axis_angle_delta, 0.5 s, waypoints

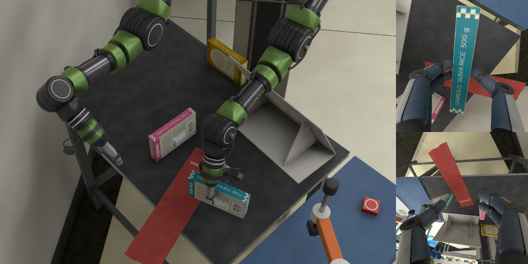R 709 -413 332, -11 27 -96, -63 -77 -15, 60, tips 0 -39 145, 12 38 146, -12 38 147. L 680 -112 175, -16 14 -98, 93 -30 -19, 26, tips 0 21 144, 12 -22 146, -12 -22 146. Base. Camera 1475 -70 1439, -62 -8 -78, -13 99 0

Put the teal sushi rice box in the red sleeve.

right position: -0.1 0.0 0.0; gripper: 6.0; thumb: 0.0 0.0 0.0; index: 0.0 0.0 0.0; middle: 0.0 0.0 0.0
left position: -10.3 -6.1 -2.3; rotation: 0.28 -0.89 -0.35 5.3; gripper: 1.0; thumb: 0.0 -2.0 -0.8; index: 0.0 1.6 -0.6; middle: 0.0 1.5 -0.5
base: 0.0 0.0 0.0
